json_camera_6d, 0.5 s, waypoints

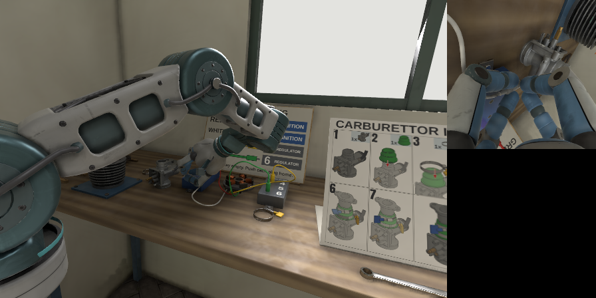R -114 72 716, -67 46 58, -21 -87 44, 13, tips 0 -18 156, 11 0 153, 0 14 153, -18 0 156. Base. Camera 316, 4 -97 -25
{"arm": {"position": [-0.114, 0.072, 0.716], "rotation": [-0.713, -0.172, -0.680, -0.211, -0.872, 0.442], "gripper": 0.013, "thumb": [0.000, -0.018, 0.156], "index": [0.011, 0.000, 0.153], "middle": [0.000, 0.014, 0.153], "ring": [-0.018, 0.000, 0.156]}, "base": [0.000, 0.000, 0.000]}

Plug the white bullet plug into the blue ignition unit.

{"arm": {"position": [-0.112, 0.087, 0.725], "rotation": [-0.715, -0.163, -0.680, -0.215, -0.874, 0.436], "gripper": 0.014, "thumb": [0.000, -0.016, 0.155], "index": [0.013, 0.000, 0.153], "middle": [0.000, 0.016, 0.154], "ring": [-0.015, 0.000, 0.155]}, "base": [0.000, 0.000, 0.000]}
